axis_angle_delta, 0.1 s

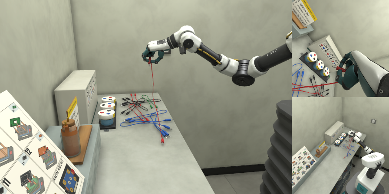R 570 -503 335, 42 -39 -82, 91 23 35, 1, tips 18 35 106, 20 55 108, 6 45 62, -10 43 55, -22 42 50. Base. Camera 522 536 512, 5 -94 -33, -100 -6 0

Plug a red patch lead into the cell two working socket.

position: 0.0 -1.9 5.8; rotation: -0.91 -0.40 0.06 7.6; gripper: 0.0; thumb: 0.0 1.0 -0.6; index: 0.1 -1.2 -0.8; middle: 0.0 -0.1 0.0; ring: 0.0 0.0 0.0; little: 0.1 -0.1 0.0
